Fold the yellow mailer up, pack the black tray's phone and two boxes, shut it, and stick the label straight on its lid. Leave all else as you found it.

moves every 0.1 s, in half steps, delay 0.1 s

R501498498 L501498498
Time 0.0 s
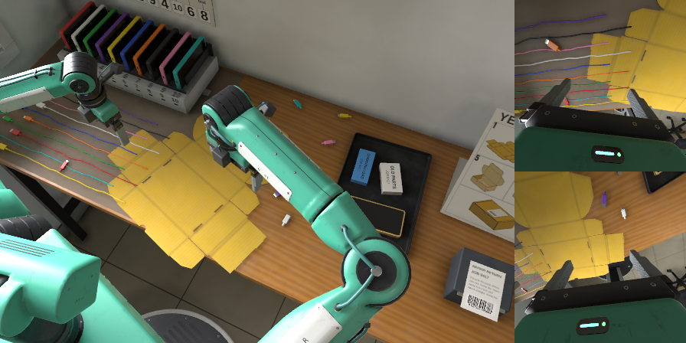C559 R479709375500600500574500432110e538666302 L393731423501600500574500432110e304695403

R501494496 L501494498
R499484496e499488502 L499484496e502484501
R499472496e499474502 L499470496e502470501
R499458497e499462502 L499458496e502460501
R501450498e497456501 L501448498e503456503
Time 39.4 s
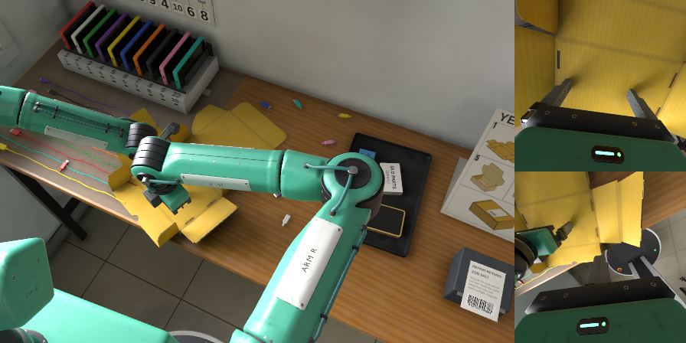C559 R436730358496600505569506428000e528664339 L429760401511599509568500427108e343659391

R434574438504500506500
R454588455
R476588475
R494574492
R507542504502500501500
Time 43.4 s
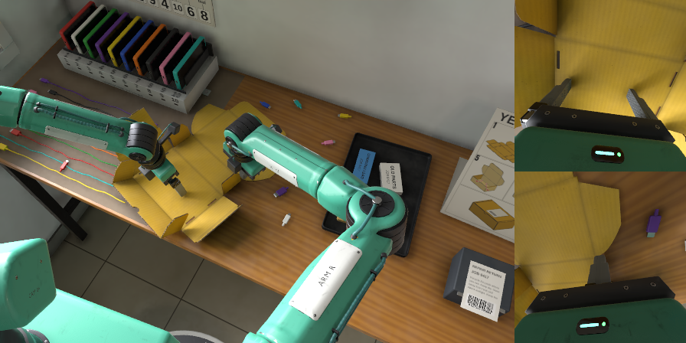C559 R479755399493599508568511428000e544676327 L429760401510599509568500427108e343659390

R484472484506500494500
R479466481507500492500
R474464477510500489500
R468464470510500489500
R462470467510498489500
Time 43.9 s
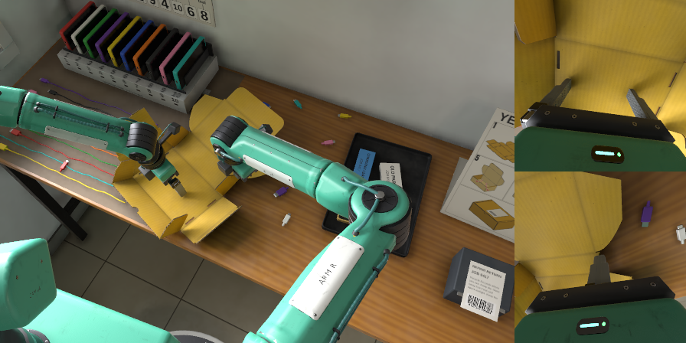C559 R475748396501599515569511428000e544670328 L429760401510599509568500427108e343659390

R459476464510498489500
R458484461512500489500e482476515
R460492462511500491500e477486518
R461500464509500490500e475496519
R466506468508500490500e475502519
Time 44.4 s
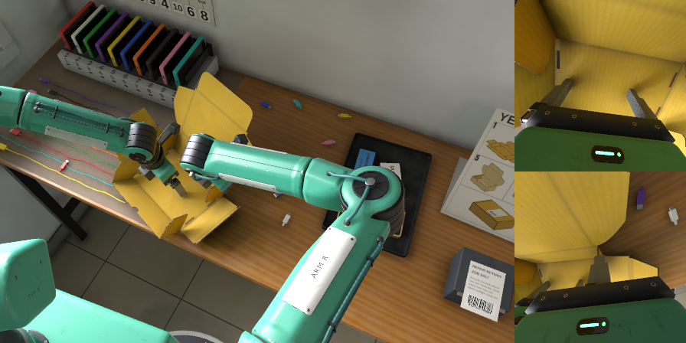C559 R466742387511596526570511430000e540664331 L429760401510599509568500427108e343659390

R469514471507498492500e473506519
R476522475504500493500
R486524485503500497500
R497524495 L498510499502500501489
L494484500e494486498
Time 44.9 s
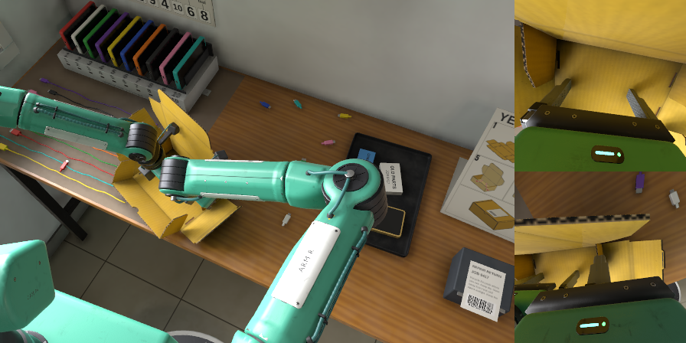C559 R459745381518593533571511431000e534665335 L429760401511599509568500427108e343659390

L489450501499500502482e481466494
R504512499 L487410500500504500500e468450488
L482396498502510501492e459446483
L477412501501528504500e466452483
L474438502500548506495
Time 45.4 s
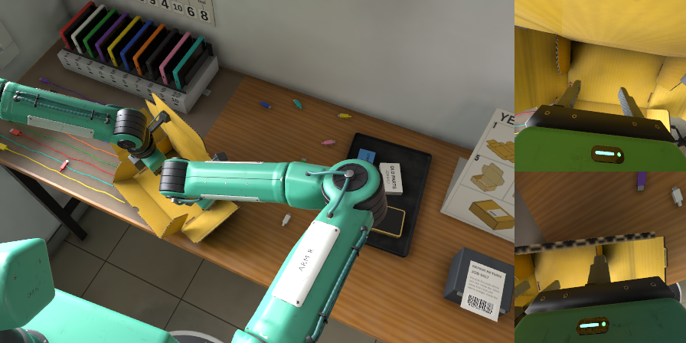C559 R459746381517593533571511431000e534665335 L426744401511599510565500424073e336650388

L472462503502566507500
L468478502502576507496
L466482501501582509500e474494489
L466482501501582509496e480490489
L468482502503582509500
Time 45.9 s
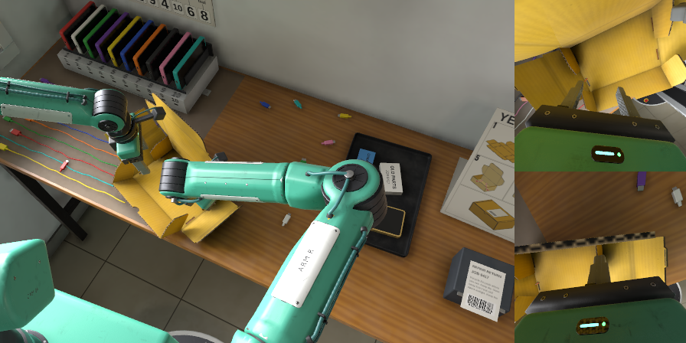C559 R459746381517593533571511431000e534665335 L417734401509599505510504401064e327645384

L466484501503582509496
L463486503501580509500
L461492504502572507500e475500488
L460500506501554504500
L462506507501536504500
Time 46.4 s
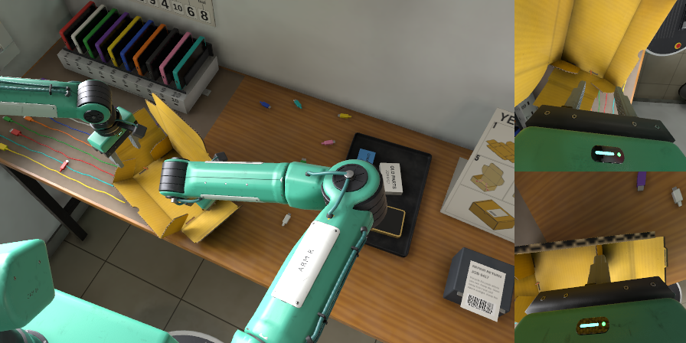C559 R459746381517593533571511431000e534665335 L407730403504600503440505420056e320645380

L478506503501518503500
hold
L503498499
hold
hold
hold
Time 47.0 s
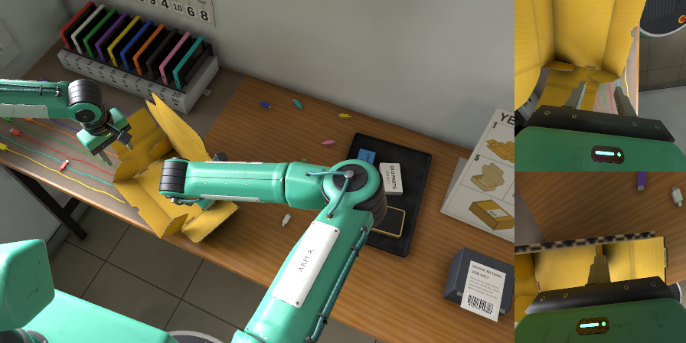C559 R459746381517593533571511431000e534665335 L402731404503600503428504431056e316645378

hold
L502500501
hold
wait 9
L504520506499502502500
L507540511
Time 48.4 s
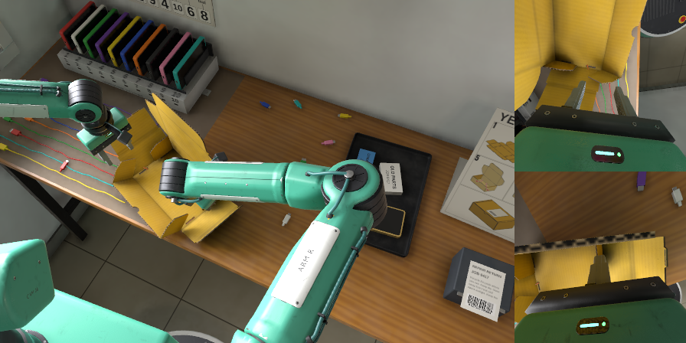C559 R459746381517593533571511431000e534665335 L402731404503600503428504431056e316646379

L506544508499502502500
L501536503
L503526499e510510508
L506516502e515500507
L515504511e520502511
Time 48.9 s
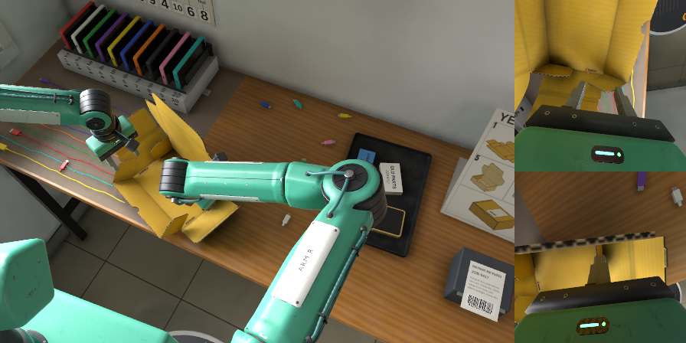C559 R459746381517593533571511431000e534665335 L403741406502600502427503432056e319650381

L523500520500500500497e523504512
L526502523501500498497e527504513
L526506523
L524508523
L525510521
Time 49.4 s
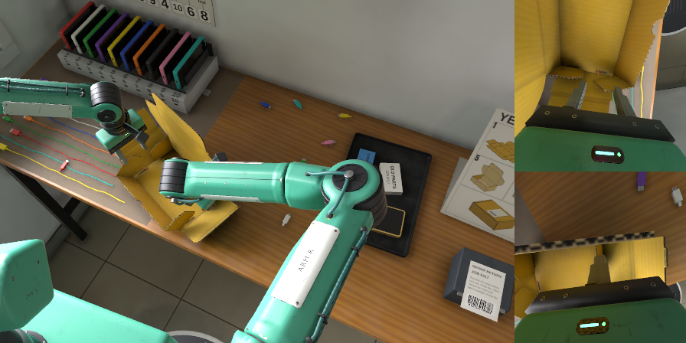C559 R459746381517593533571511431000e534665335 L408741411502600502427503432053e325650384

L525512521
L525514521
L520516517
L515516511502500501495
L507516504
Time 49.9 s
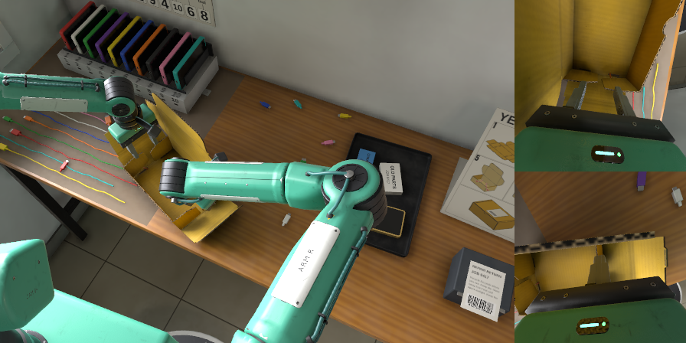C559 R459746381517593533571511431000e534665335 L414743416502600502427503432051e332652387

L502516501
L499514497501500498500
R504508499
R504490499
R504466495496502501510
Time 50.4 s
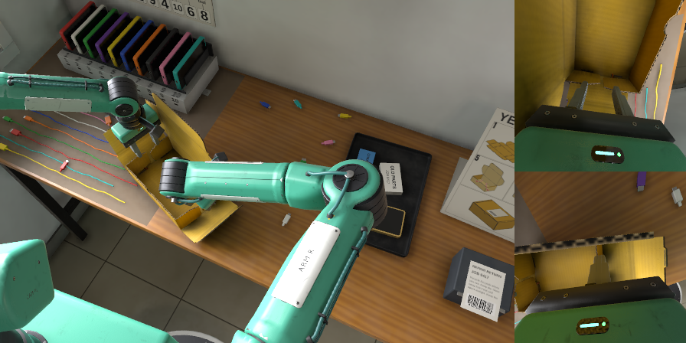C559 R459746381517593533571511431000e534665335 L415744417502600502427503432048e334652387

R492438479487502506509
R485420457477502512514
R500430430467502519500
R523450411463504522500
R543472413469504519500
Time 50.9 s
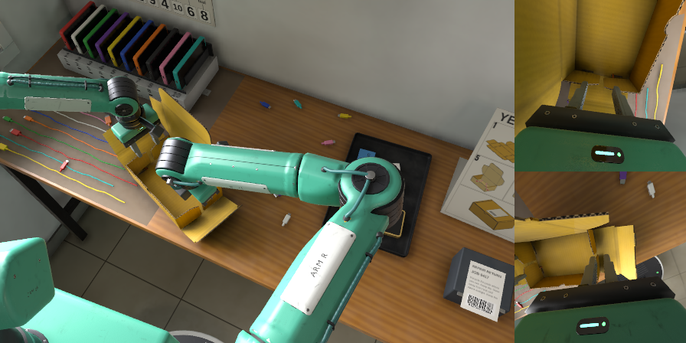C559 R459730370508599514569505428014e539658331 L415744417502600502427503432048e333652387

R550488430477502512500
R534498461487500506500
R511500485
hold
hold
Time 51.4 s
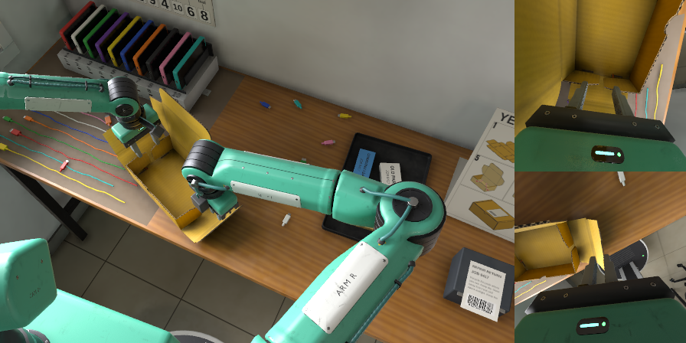C559 R467727358499600500568501427014e552660321 L415744417502600502427503432048e333652387

hold
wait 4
R497498501
hold
hold
hold
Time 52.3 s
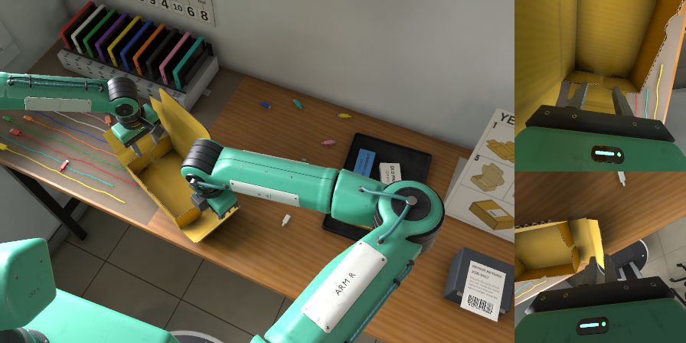C559 R467727358500600500568500427014e552660321 L415744417502600502427503432048e333652387

R518524476
R535550457
R535568459
R519570479500502500504e511534487
R491536508
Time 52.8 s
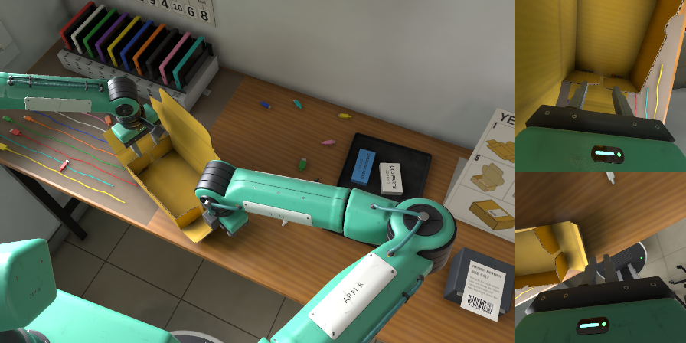C559 R473740351500600500568500426018e557666315 L415744417502600502427503432048e333652387

R469494532501500498506
R459470543
R456464545500500500514
R456470545
R456480545500500500514
